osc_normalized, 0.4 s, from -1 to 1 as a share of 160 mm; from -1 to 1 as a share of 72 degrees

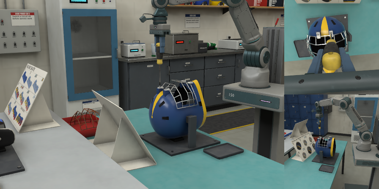R 590 -191 1204, 0 0 -100, -18 -98 0, 31. Base. Camera 1641 933 1331, -63 -75 -22, -77 64 -1

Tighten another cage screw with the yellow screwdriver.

[0.009, 0.005, -0.001, 0.000, 0.001, 0.681, 0.61, 0.000, 0.000, 0.000]
